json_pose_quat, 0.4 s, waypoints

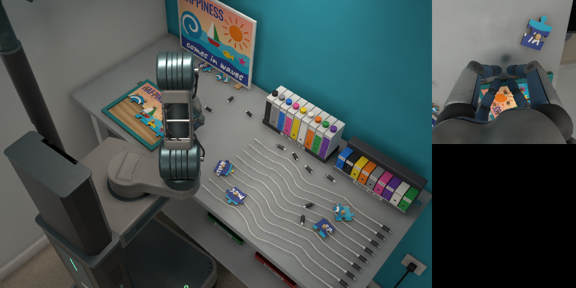R 363 29 67, 0 1 -100, -45 89 1, 22, tips 0 -20 157, 21 0 157, 0 21 157, -20 0 157. Base. Camera -429 -682 1270, 51 37 -77, 60 -80 1
{"arm": {"position": [0.363, 0.029, 0.067], "rotation": [0.003, -0.233, 0.972, 0.004], "gripper": 0.022, "thumb": [0.000, -0.020, 0.157], "index": [0.021, 0.000, 0.157], "middle": [0.000, 0.021, 0.157], "ring": [-0.020, 0.000, 0.157]}, "base": [0.000, 0.000, 0.000]}

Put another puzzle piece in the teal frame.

{"arm": {"position": [0.377, -0.128, 0.067], "rotation": [0.001, -0.156, 0.988, 0.001], "gripper": 0.023, "thumb": [0.000, -0.019, 0.157]}}
